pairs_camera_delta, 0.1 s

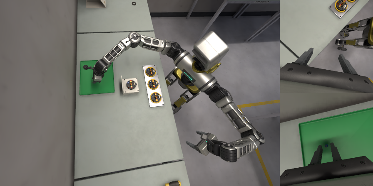R -347 -98 973, -51 37 78, -17 -93 33, 27. L 321 269 768, -36 0 93, 77 -57 30, 84. Base. Camera 953, 10 -34 -93

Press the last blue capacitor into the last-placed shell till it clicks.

R: position x=-5 y=+4 z=+7 rotation rx=-0.1 ry=-0.1 rz=+0.0 | L: position x=+0 y=+0 z=+0 | base forward=+0 left=+0 turn_left=+0.0
